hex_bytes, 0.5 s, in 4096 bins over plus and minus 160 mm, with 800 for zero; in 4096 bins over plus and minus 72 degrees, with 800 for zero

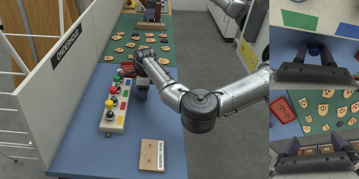R 86 366 1125, 0 100 0, 10 0 99, 94. L 43 592 751, 0 100 0, 10 0 99, 44. Camera 608, 1 61 79, 100 -1 0

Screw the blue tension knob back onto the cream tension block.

800800800800800800000800800800800800800FFF
